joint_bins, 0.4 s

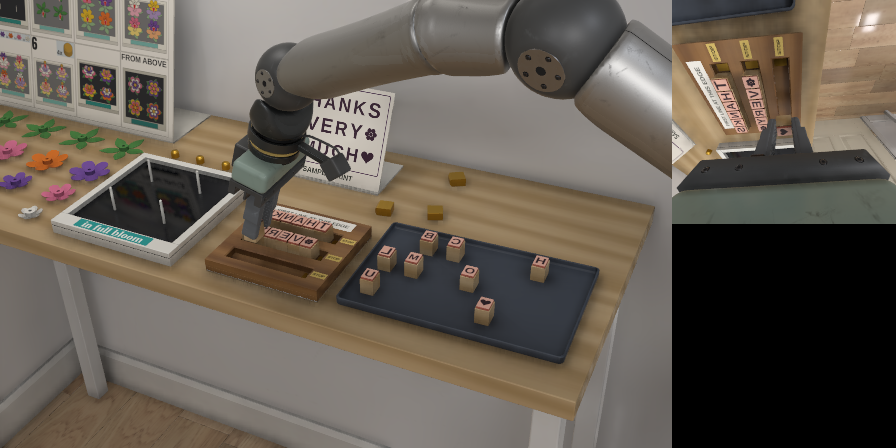R joints -2 54 -19 65 24 48 -21, 760 -89 77, 29 0 -96, 0 100 0, 21. Torso joints 471. Base. Camera 205 720 705, 40 -74 -55, -89 -45 -4

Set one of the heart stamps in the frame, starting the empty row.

131 150 129 98 128 135 137 0 128 128 128 128
